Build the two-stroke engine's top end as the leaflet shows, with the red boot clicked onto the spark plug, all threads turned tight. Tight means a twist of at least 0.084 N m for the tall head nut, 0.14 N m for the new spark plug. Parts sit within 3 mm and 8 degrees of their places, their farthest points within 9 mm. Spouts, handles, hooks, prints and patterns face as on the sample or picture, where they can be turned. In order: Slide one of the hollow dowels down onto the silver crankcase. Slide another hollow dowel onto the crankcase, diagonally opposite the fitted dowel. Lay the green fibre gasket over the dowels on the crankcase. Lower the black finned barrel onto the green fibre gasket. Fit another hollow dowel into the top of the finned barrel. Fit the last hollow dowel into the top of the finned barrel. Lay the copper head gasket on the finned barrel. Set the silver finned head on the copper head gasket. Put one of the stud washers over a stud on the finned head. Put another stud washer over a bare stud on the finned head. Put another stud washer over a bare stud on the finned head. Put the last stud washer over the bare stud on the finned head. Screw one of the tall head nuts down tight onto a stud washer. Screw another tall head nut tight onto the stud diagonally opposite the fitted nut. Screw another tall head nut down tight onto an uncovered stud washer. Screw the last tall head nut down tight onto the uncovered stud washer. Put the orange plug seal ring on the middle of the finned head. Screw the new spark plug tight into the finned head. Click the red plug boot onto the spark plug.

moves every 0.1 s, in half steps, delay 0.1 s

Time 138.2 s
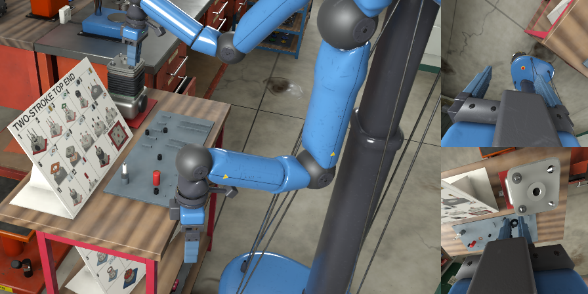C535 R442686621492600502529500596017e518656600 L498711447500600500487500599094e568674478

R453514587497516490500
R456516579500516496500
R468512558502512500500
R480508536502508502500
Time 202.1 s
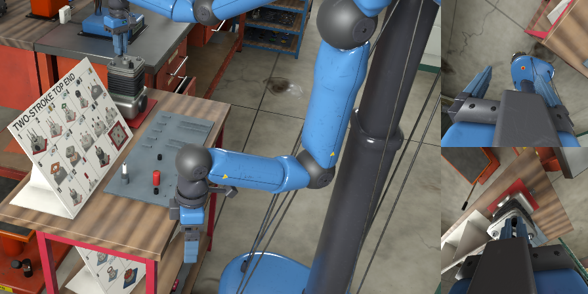C535 R429691645501600500576500565012e502634614 L498711447500600500487500599094e568674478

R500498502502616500500
R500498502500616500500
R500498502500614500500
R500498502502614500500
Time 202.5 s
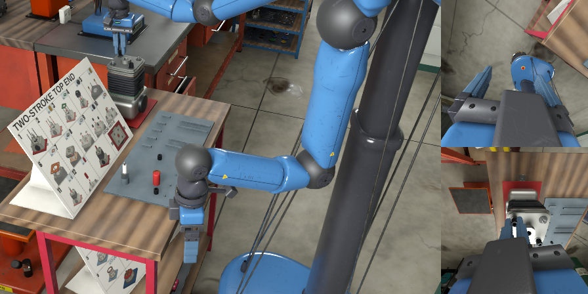C535 R429691645500600500599500484012e502635614 L498711447500600500487500599094e568674478

R500498502502616500500
R500498502502616500500
R500498502502614500500
R502498502502614500500
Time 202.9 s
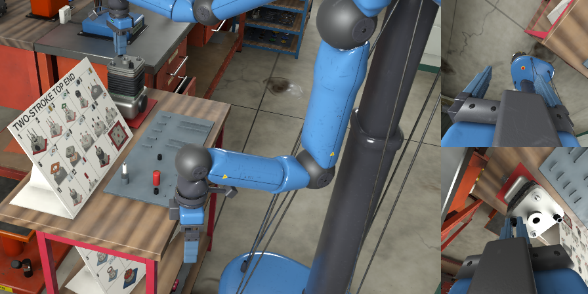C535 R429691645500600500551500414012e502634614 L498711447500600500487500599094e568674478

R502498502500606502510
R502498502500566500507
R502498500502524500500
hold
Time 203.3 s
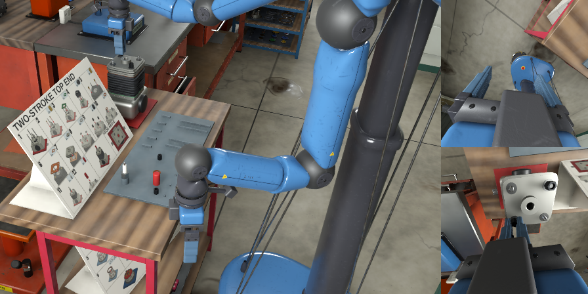C535 R429691645500600500482500402019e502635614 L498711447500600500487500599094e568674478

R502502500500492500500
R500500500500450500500
R500500500500408500500
R500500500500388500500
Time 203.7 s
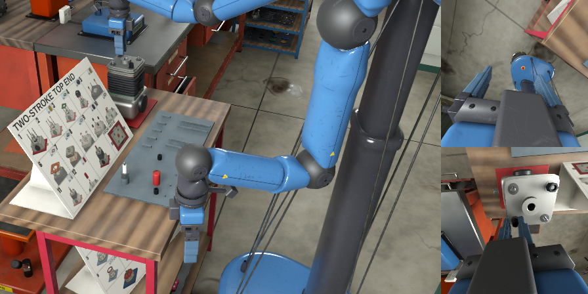C535 R429691645500600500496500400019e502635614 L498711447500600500487500599094e568674478

R500500500500386498500
R500498500500386498500
R500498500500386500500
R502500500500386500500
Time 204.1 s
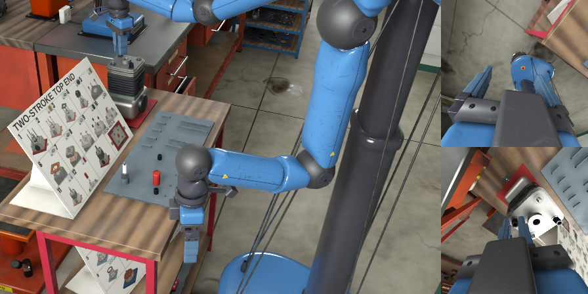C535 R429691645500600500573500432019e502634614 L498711447500600500487500599094e568674478

R502500500500384500500
R500498500498384500500
R500500500500386498500
R500500500500386500500
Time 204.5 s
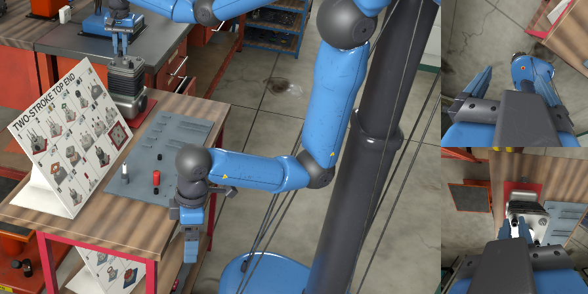C535 R429691645500600500599500512019e502635614 L498711447500600500487500599094e568674478

R500500498500386500500
R500498500500384500500
R500498500500384500500
R500498500500386500500
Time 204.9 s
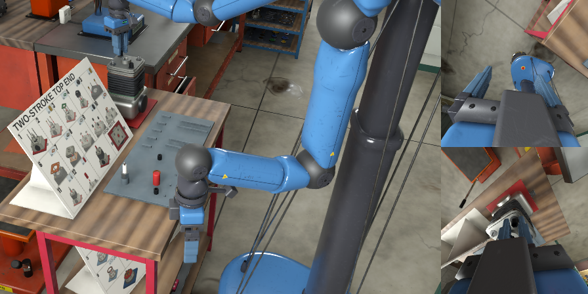C535 R429691645500600500555500584019e502635614 L498711447500600500487500599094e568674478

R502500500500386500500
R500500500500386500500
R500500500500384498500
R500498500500384500500
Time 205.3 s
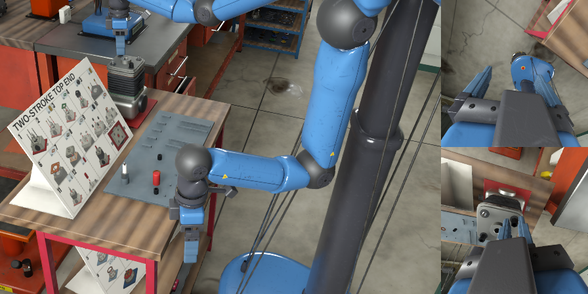C535 R429691645500600500471500596019e502635614 L498711447500600500487500599094e568674478

R502498500500386500500
R502500500500386500500
R500500500500386500500
R500500500500386500500
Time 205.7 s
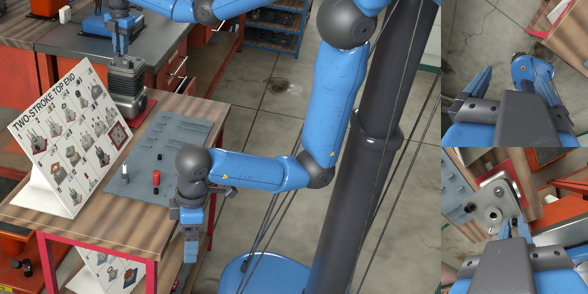C535 R429691645500600500408500539019e502635614 L498711447500600500487500599094e568674478

R500498500500392500481
R500498500500432500500
hold
hold
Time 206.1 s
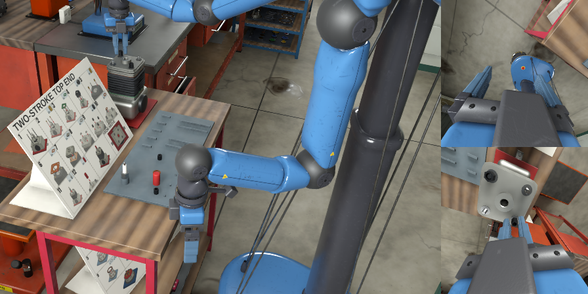C535 R429691645500600500405500469017e502635614 L498711447500600500487500599094e568674478

hold
hold
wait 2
R500500500500548500500
R500500500500596500500
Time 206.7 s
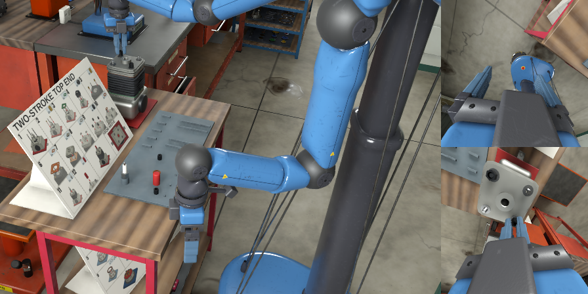C535 R429691645500600500405500468012e502635614 L498711447500600500487500599094e568674478

R500500500500612500500
R500500500500614500500
R500500500500616500500
R500500500502616500500
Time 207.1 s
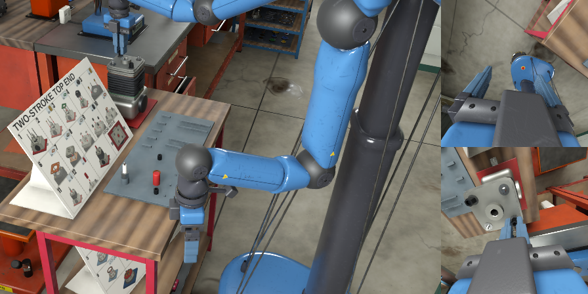C535 R429691645500600500411500545012e502635614 L498711447500600500487500599094e568674478

R500500500502614500500
R500500500500614500500
R498500500500614500500
R498500500500614500500
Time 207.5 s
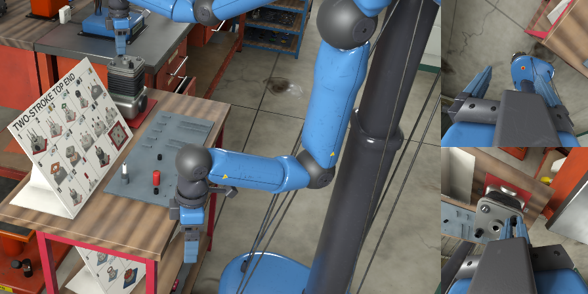C535 R429691645500600500477500597012e502635614 L498711447500600500487500599094e568674478

R498500500500616502500
R498500502500616502500
R498500502500614500500
R498500502500614500500
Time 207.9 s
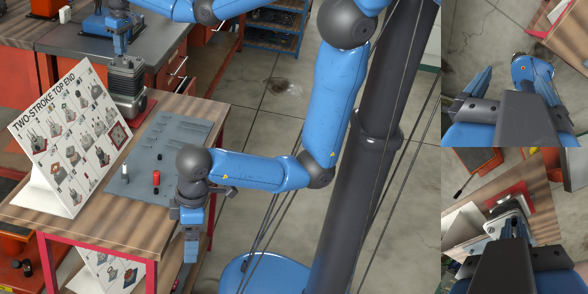C535 R429691645500600500560500580012e502635614 L498711447500600500487500599094e568674478

R498500502502616500500
R500500502502616500500
R500500502502616502500
R500500502500614502500
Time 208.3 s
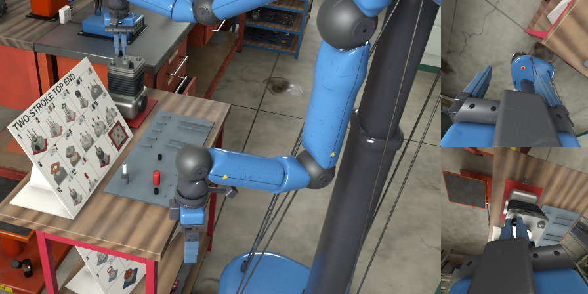C535 R429691645501600500600499506012e502635614 L498711447500600500487500599094e568674478

R500500502500614500500
R500500502500616500500
R500500502500614500500
R500500502500614500500
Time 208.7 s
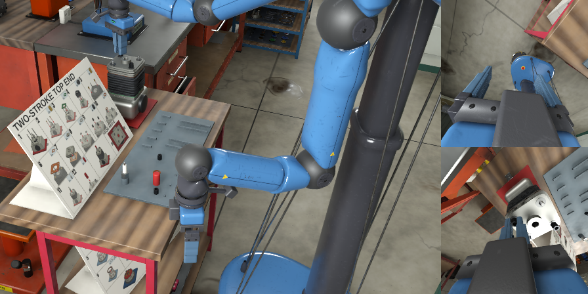C535 R429691645500600500568500427012e502635614 L498711447500600500487500599094e568674478

R502500502502616500500
R502500502502608500510
R502500502500566500507
R502500500500524500500
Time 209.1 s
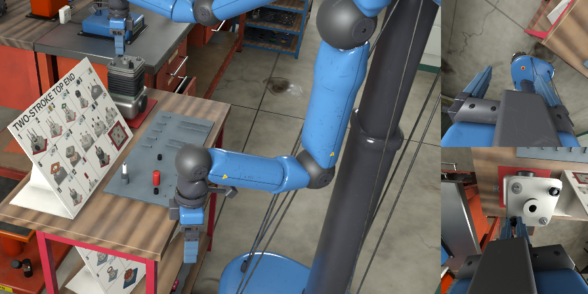C535 R428691645500600500491500400012e502635614 L498711447500600500487500599094e568674478

hold
hold
hold
R500500500500490500500
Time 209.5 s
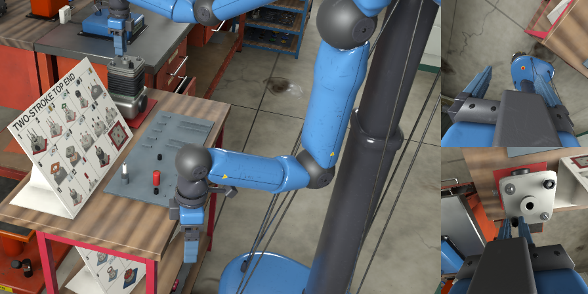C535 R429691645500600500480500402019e502635614 L498711447500600500487500599094e568674478

R500500500500450500500
R500498500500408500500
R500498500500390500500
R500498500500386500500
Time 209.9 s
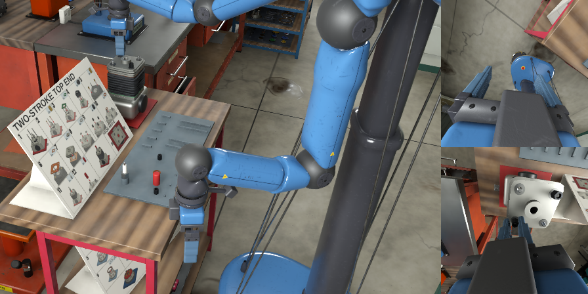C535 R429691645500600500517500401019e502635614 L498711447500600500487500599094e568674478

R500500500500386500500
R500500500500386500500
R500500500500386500500
R500498500500384500500
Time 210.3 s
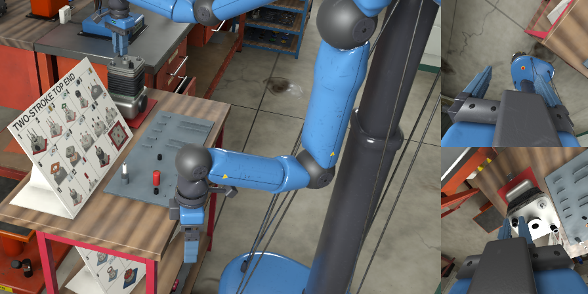C535 R429691645500600500586500449019e502635614 L498711447500600500487500599094e568674478

R500498500500384500500
R502500500500386500500
R502500500500386498500
R500500500500384498500
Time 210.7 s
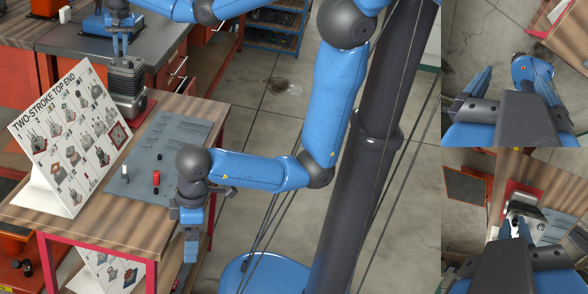C535 R429691645500600500594500533019e502635614 L498711447500600500487500599094e568674478

R500498500500384500500
R500500500500386500500
R500500500500386500500
R500498500500386500500
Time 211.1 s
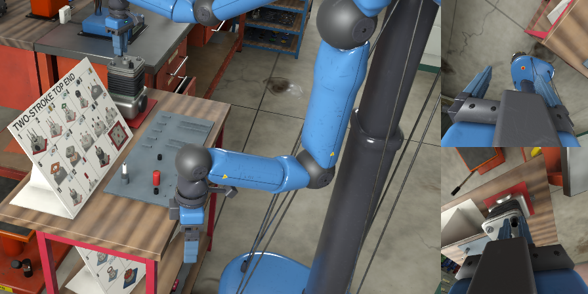C535 R429691645500600500535500594019e502635614 L498711447500600500487500599094e568674478

R502500500500386500500
R502500500500384500500
R500498500500384500500
R500498500500386500500
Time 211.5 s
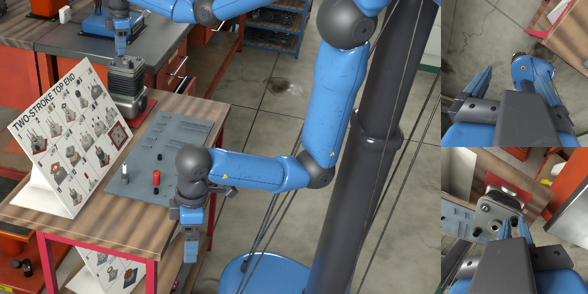C535 R429691645500600500451500587019e502635614 L498711447500600500487500599094e568674478

R500500500500386500500
R500500500500384500500
R500498500500384500500
R500498500500394500481
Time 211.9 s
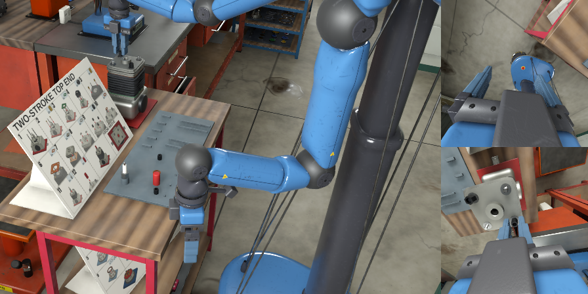C535 R429691645500600500402500518019e502635614 L498711447500600500487500599094e568674478

R500500500500434500500
hold
hold
R502500500500500500500
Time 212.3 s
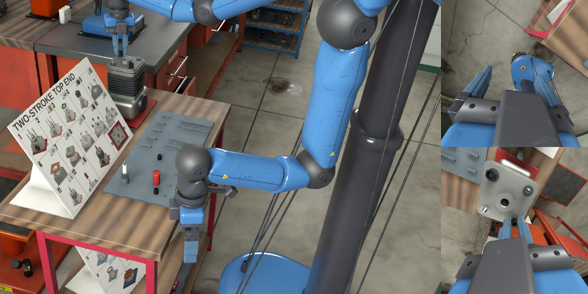C535 R429691645500600500405500468018e502635614 L498711447500600500487500599094e568674478

hold
hold
hold
R500500500500548500500
R500500500500596500500
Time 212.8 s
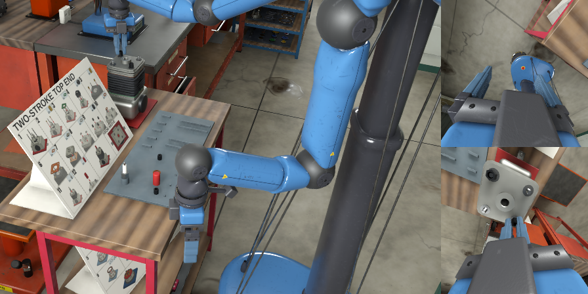C535 R429691645500600500405500468012e502635614 L498711447500600500487500599094e568674478

R500500500500614500500
R500500500500614500500
R500500500500614500500
R500500500500616500500
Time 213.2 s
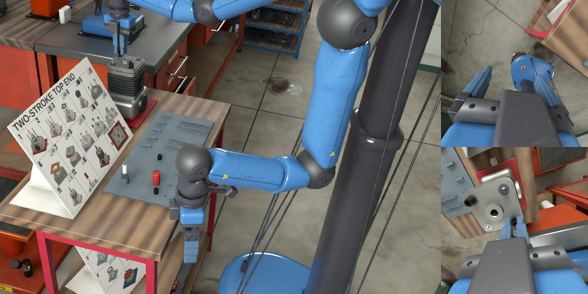C535 R429691645500600500411500545012e502635614 L498711447500600500487500599094e568674478

R500500500500616500500
R498500500500614500500
R498500500500614500500
R498500500500616500500
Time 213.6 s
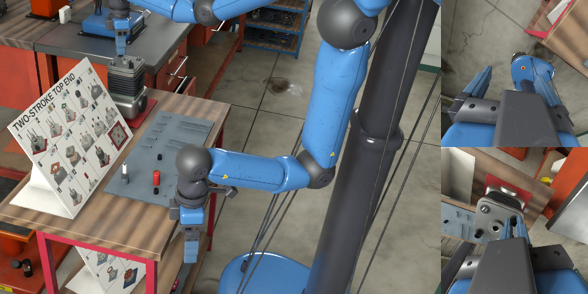C535 R429691645500600500477500597012e502635614 L498711447500600500487500599094e568674478

R498500500500614500500
R498500502500614500500
R498500502500616500500
R498500502500616500500
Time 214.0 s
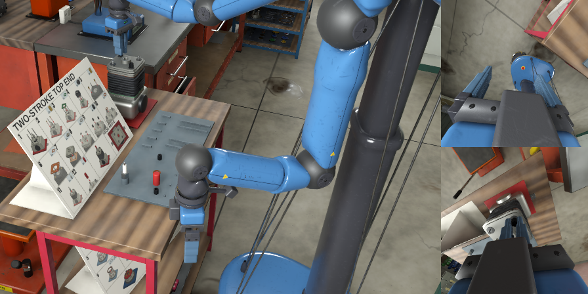C535 R429691645500600500559500580012e502635614 L498711447500600500487500599094e568674478

R498500502500614500500
R498500502502614500500
R500500502502614500500
R500500502500616500500
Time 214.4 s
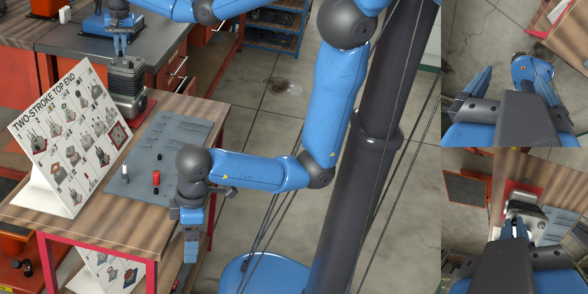C535 R429691645500600500600500506012e502635614 L498711447500600500487500599094e568674478

R500500502500616500500
R500500502502616500500
R500500502502614500500
R502500502502614500500
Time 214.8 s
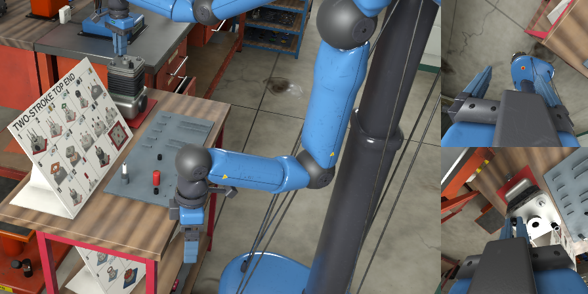C535 R428691645500600500569500427012e502634614 L498711447500600500487500599094e568674478

R502500502502616500500
R502500502502608500510
R502500502500566500507
R502500502500522500500
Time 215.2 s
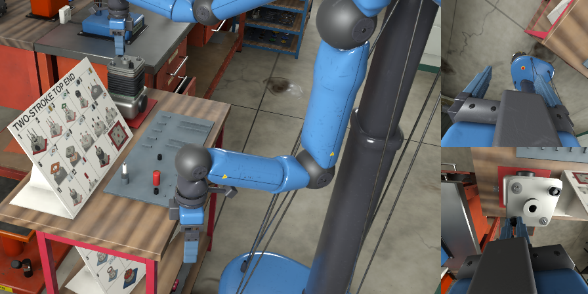C535 R428692645500600500491500400012e502634614 L498711447500600500487500599094e568674478

hold
R502500500502500500500
hold
R500498500500492500500
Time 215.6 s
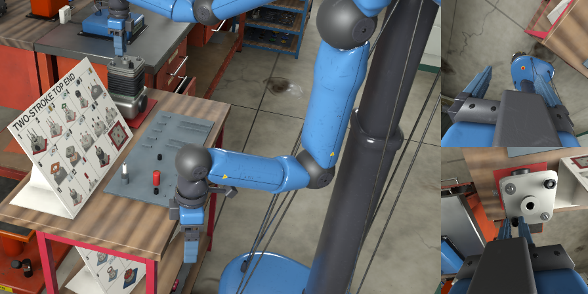C535 R429692645500600500480500402019e502635614 L498711447500600500487500599094e568674478

R500498500500450500500
R500498500500408500500
R500500498500390500500
R500500500500386500500
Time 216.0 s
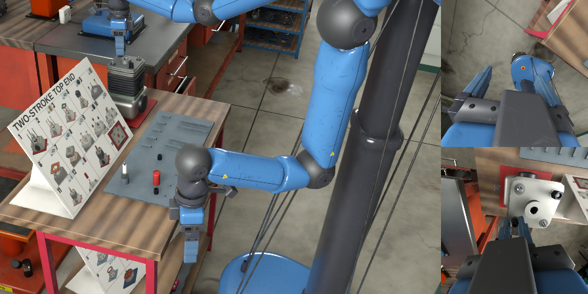C535 R429692645500600500516500401019e502635614 L498711447500600500487500599094e568674478

R500500500500384500500
R500498500500384500500
R500498500500386500500
R500500500500386500500
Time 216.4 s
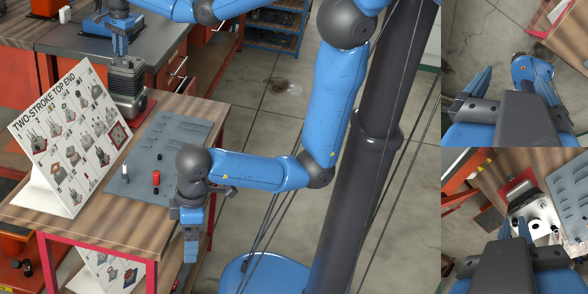C535 R429692645500600501586500449019e502635614 L498711447500600500487500599094e568674478

R502500500500384498500
R502500500500384498500
R500498500500386500500
R500498500498386500500
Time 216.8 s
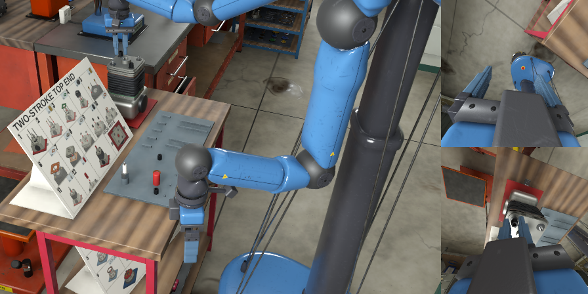C535 R429692645500600501594500533019e502635614 L498711447500600500487500599094e568674478

R500500500500384500500
R500500500500386500500
R502500500500386498500
R500498500500384500500
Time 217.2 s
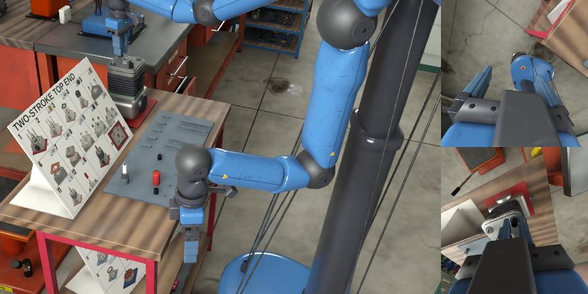C535 R429692645500600500535500593019e502635614 L498711447500600500487500599094e568674478

R500498500500384500500
R500500500500386500500
R500500500500386500500
R502500500500386500500
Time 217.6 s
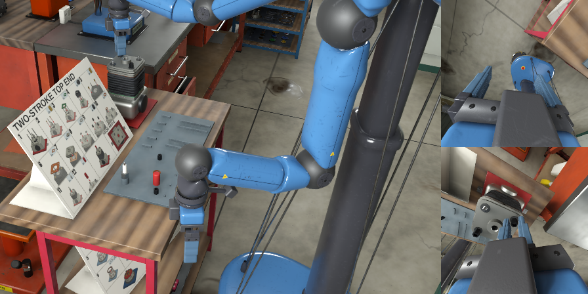C535 R429692645500600500451500587019e502635614 L498711447500600500487500599094e568674478

R502498500500384500500
R500498500500384500500
R500500500500386500500
R500500500500394500481
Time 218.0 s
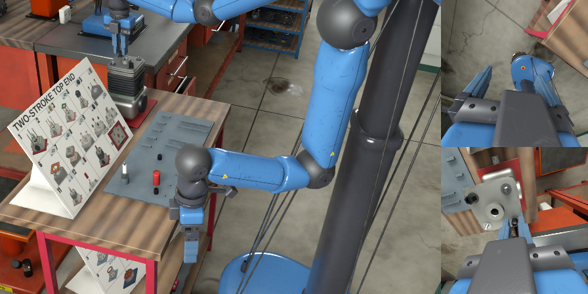C535 R429691645500600500402500518019e502635614 L498711447500600500487500599094e568674478

R500500500500434500500
R500498500500476500500
hold
hold
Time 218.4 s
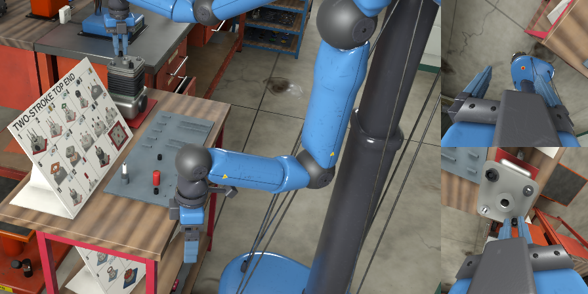C535 R429692645500600500405500468013e502635614 L498711447500600500487500599094e568674478

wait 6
R502498500
hold
hold
R502498500500550500500
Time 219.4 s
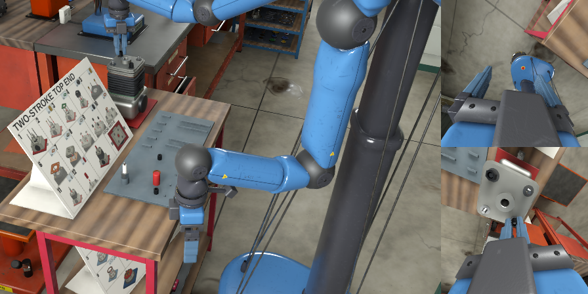C535 R429692645500600500405500468012e502635614 L498711447500600500487500599094e568674478

R502498500500598500500
R502498500500614500500
R502498500500616500500
R500498500500618500500
